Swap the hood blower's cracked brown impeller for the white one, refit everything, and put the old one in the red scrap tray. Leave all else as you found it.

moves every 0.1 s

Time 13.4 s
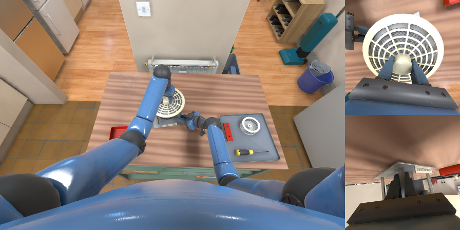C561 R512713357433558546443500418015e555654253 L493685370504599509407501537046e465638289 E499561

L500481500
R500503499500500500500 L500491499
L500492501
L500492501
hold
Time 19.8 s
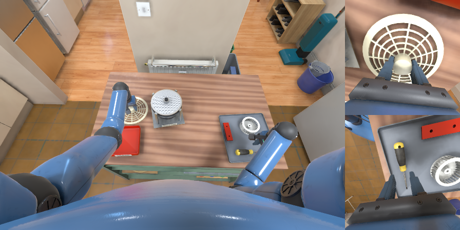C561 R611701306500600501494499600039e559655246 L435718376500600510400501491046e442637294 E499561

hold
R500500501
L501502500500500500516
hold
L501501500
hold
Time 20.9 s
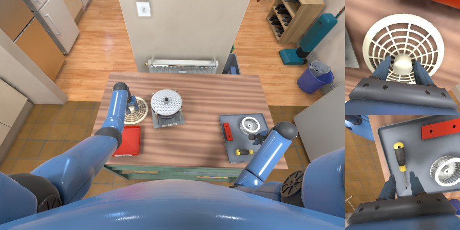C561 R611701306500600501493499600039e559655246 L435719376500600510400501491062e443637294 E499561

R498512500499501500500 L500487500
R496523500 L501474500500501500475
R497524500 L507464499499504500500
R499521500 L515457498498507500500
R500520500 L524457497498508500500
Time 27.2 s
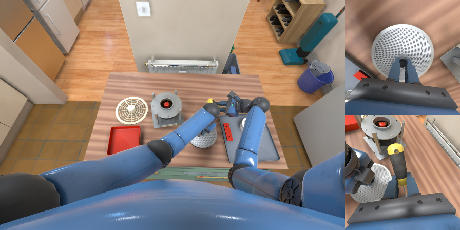C561 R561686360440570540533476591024e565652263 L545712334500600500430500571018e489634280 E499561

hold
hold
hold
hold
L499501500500500500519
hold
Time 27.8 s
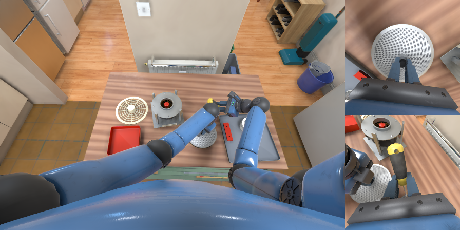C561 R561686361440569541533475591024e565652264 L544712334500600500430500571020e489634280 E499561

L499500500
hold
hold
hold
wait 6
L500486499499499498500
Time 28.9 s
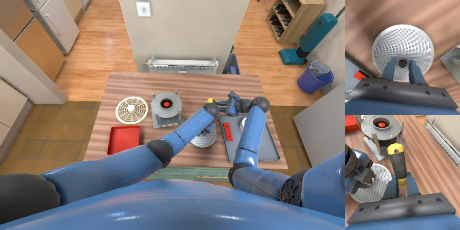C561 R561686361440569540533476591024e565652264 L544712334500600500430500571037e489634280 E499561

L501473500498498495515
L501468504497495491500
L501466507495492488500
L501465511495491486500
L500466514495491485500
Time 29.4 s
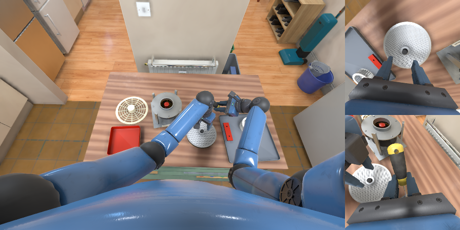C561 R561686361440569540533475591024e565652264 L545695337519598495424518562052e482638280 E499561

L500467517495492484500
L500467520495493484500
L500468522496493484500
L500467524497493484500
L499468525497493484500
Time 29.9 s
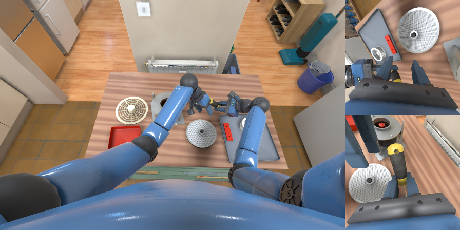C561 R561686361440569540533476591024e565652264 L545679347546589492425543550052e476637286 E499561

L499469527497494484500
L498475527498495485500
L498480524499496487500
L498490514499497492500
hold
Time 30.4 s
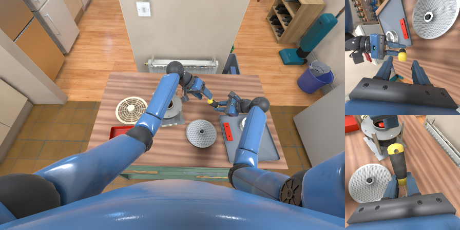C561 R562686361440569540533476591024e565652264 L544665361569572494436565541052e471634292 E499561

hold
L501499499
L502501499
L509509499
L516517498500501500500
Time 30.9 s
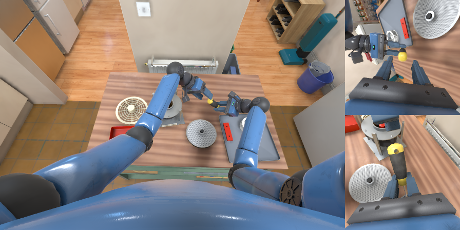C561 R561686361440569540533475591024e565652264 L546666361569572494436565540052e472634293 E499561

L519520498
L519520498
L518518498
L517518498
L515517498
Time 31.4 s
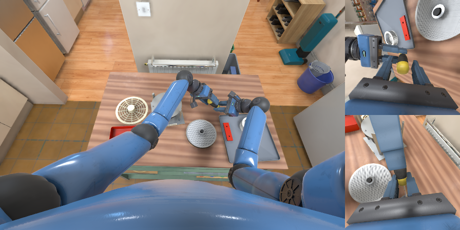C561 R561686361440569540533476591024e565652264 L556677360569572493436565541052e477631294 E499561

L513513498
L508507499
hold
hold
L499499499501500500460
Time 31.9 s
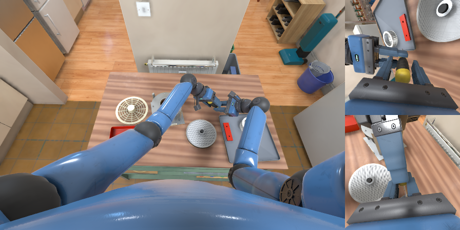C561 R561686361440569540533476591024e565652264 L560681360569572494436565541052e479629295 E499561

L499499499501500500460
L500500500500500500460
L500500500
hold
L500500500500500500460
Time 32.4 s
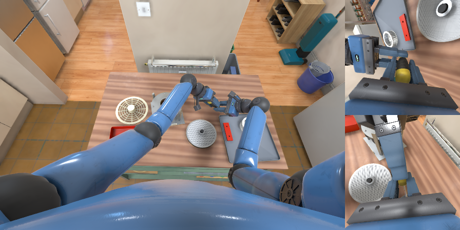C561 R561686361440569540533476591024e565652264 L560681360569572494436565541028e479629295 E499561

hold
hold
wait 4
R499499500499500500520
hold
hold
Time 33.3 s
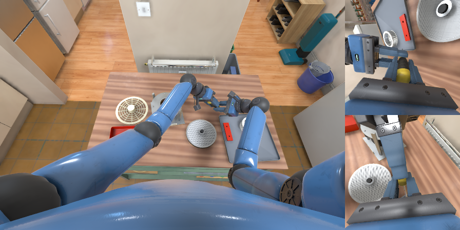C561 R561686361441569541534475591024e565652263 L560681360569572494436565541027e479629295 E499561

L500500499
R500500499
hold
hold
hold
R508490495
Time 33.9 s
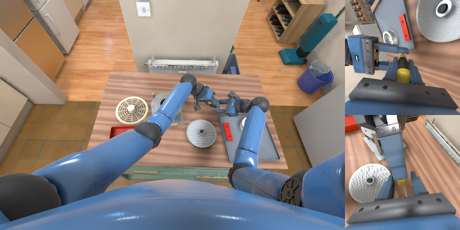C561 R561686361441570540534476591044e565652264 L560681360569572494436565541027e479629295 E499561

R515482490501499500500 L498497501500500501500
R516482488501496497500 L488489503502502506500
R514486490502493494500 L477479506504504512500
R511490496503490491500 L468475508504505515500
R509493502504488488500 L463475510503505517500
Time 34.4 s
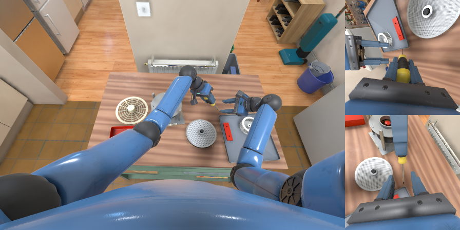C561 R569678356443573537522470593044e567651265 L550674362557582494429552547027e478629296 E499561

R507496506504487487500 L460476512503504518500
R506499507503486488500 L458477513503502519500
R505500508503486488500 L457480512502500519500
R505500509503486488500 L456481512502498519500
R504501509502486489500 L455484512501497519500
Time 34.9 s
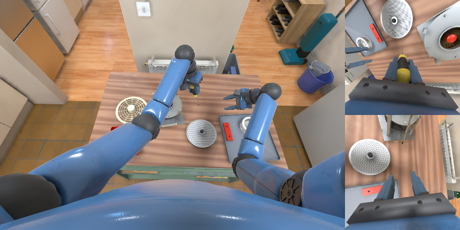C561 R573678360453583529490463592044e569649272 L527662369525597498417523551027e478624301 E499561

R503501509502485489500 L456486513501496518500
R504501509502485489500 L459492511501495516500
R503501509502485489500 L466496509500495513500
R503502509502485489500 L481499505500497508500
R503502509502484490500 L494499501
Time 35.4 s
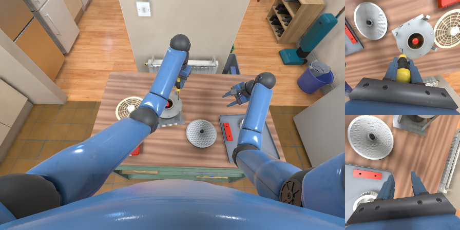C561 R574678365463591520459464584044e569645281 L509658374501600499410501544027e477621304 E499561

R504501509501484490500
R503502508501485490500
R503502508501484491500 L500500500
R503501509500484491500
R502501510500484491500
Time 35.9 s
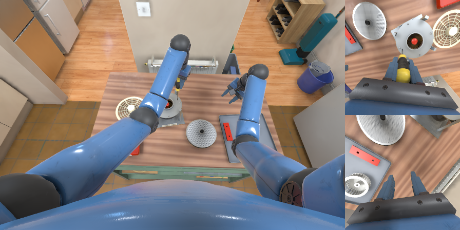C561 R576680371476596511427475564044e569641289 L509658374500600500410500544027e477621304 E499561

R503502510500484491500
R503502509499484491500
R503501509499484491500
R503501509498483492500
R503501509498483492500
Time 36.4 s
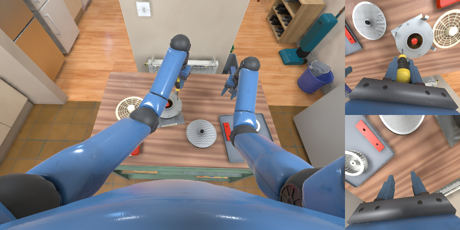C561 R578681376490599504408489537044e567636296 L509658374500600500410500544027e477621304 E499561

R504501509498484492500
R503501508498485492500
R502499505499490495500
R501499501
R500499500500500500500
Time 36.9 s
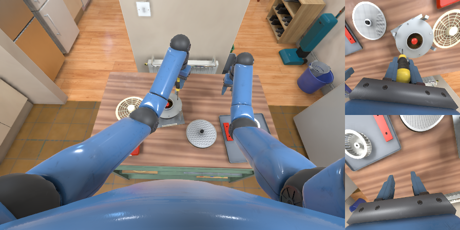C561 R579681379500600500401500517044e566633301 L509658374500600500410500544027e477621304 E499561

hold
L501500499
L504505499
L507509499
L508510500
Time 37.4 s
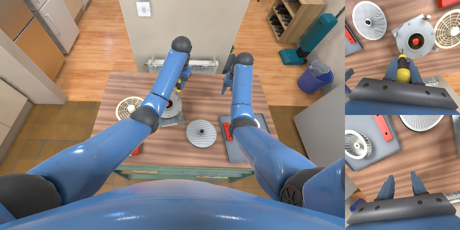C561 R579681379500600500401500517044e566632301 L510660374500600499410500544027e478621304 E499561

L508509500
L505508499
L502506499
L500504499500499500500
hold
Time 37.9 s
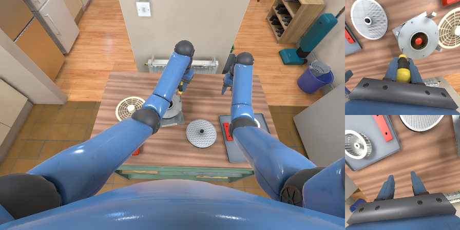C561 R579681380500600500401500517044e566632301 L512664374499600500410499543027e479621304 E499561

hold
hold
L500502499499477499500
L500502499500454499500
L500502499500446499500
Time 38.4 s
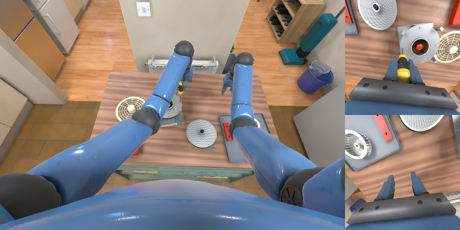C561 R579681379500600500401500517044e566632301 L512664374499600501401499510027e478621303 E499561

L500502499499445499500
L500501500499445499500
L500501500499445499500
L500501499500445499500
L501501499500445500500
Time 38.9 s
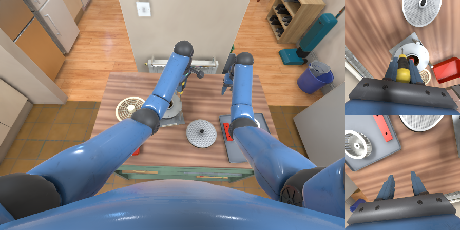C561 R579681380500600500401500517044e566632301 L512664374500600500450500413027e478621303 E499561

L501501499500445500500
L500501500500445499500
L500501500500445499500
L500501500500445499500
L500501500500446500500
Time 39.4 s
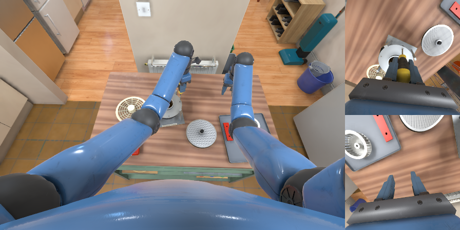C561 R579681380500600500401500517044e566632301 L512664374500600500541500409027e478621304 E499561

L500501500500449500500
L500501500500468500500
L500502500500489500500
R500500500
hold
L500501500
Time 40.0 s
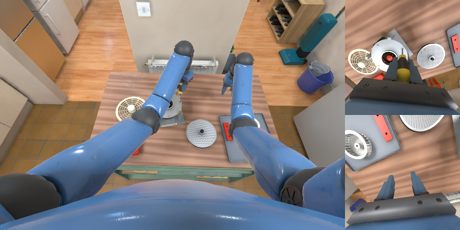C561 R579681380500600500401500517044e566632301 L512664374500600500579500439027e478621304 E499561

L500499500500503500500
L500497500500510500500
L500497500500528499500
L499498499500545499500
L499499499500553500500
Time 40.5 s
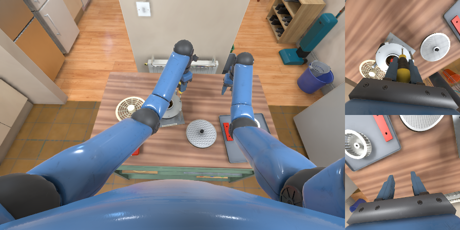C561 R579681379500600500401500517044e565632301 L512663374500600500558500418027e478621303 E499561

L500499500500554500500
L500499500500554500500
L500500500500555500500
L500500500500555500500
L500499499500555500500
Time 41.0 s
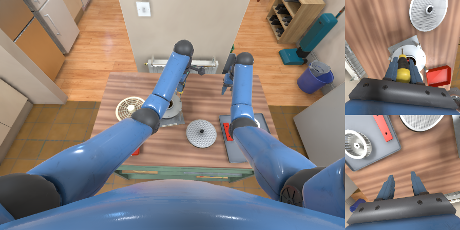C561 R579681379500600500401500517044e566632301 L512663374500600500449500414027e478621304 E499561

L500499499500555500500
L500500499500555500500
L500500500500554500500
L500499500500554500500
L500499500500555500500
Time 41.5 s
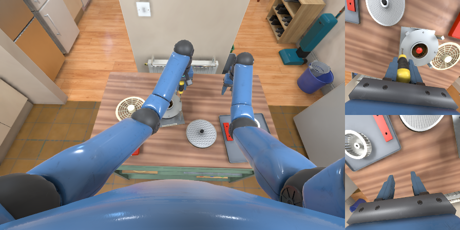C561 R579681379500600500401500517044e566632301 L512663374500600500400500500027e478621304 E499561

L500499500500555500500
L500500499500555500500
L500500499500554500500
L500499499500554500500
L500499500500555500500
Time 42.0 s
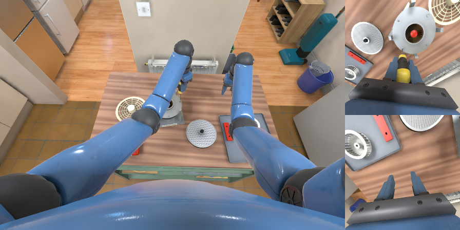C561 R579681379500600500401500517044e566632301 L512663374500600500450500587027e478621303 E499561

L500500500500555500500
L499500500500555500500
L499500500500555500500
L500500499500552500500
L500501499500538500500
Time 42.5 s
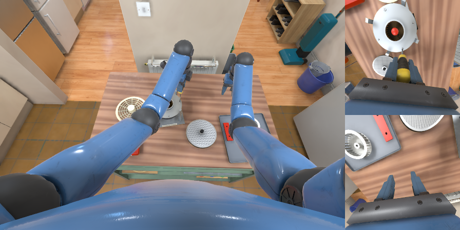C561 R579681379500600500401500517044e566632301 L512664374500600500549500587027e478621304 E499561

L500504499500518500500
L500504500500486500500
L500502499500459500500
L500502499499447500500
L500502500499444500500
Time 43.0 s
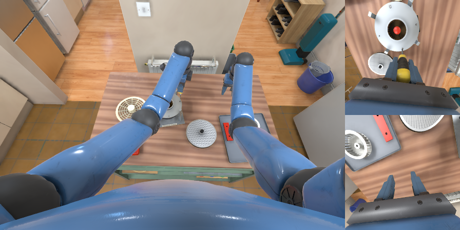C561 R579681380500600500401500517044e566632301 L512664374500600501527499596027e478621304 E499561

L500502499499444500500
L500502499500444500500
L500502499500444500500
L500502499499444499500
L500502499499444499500
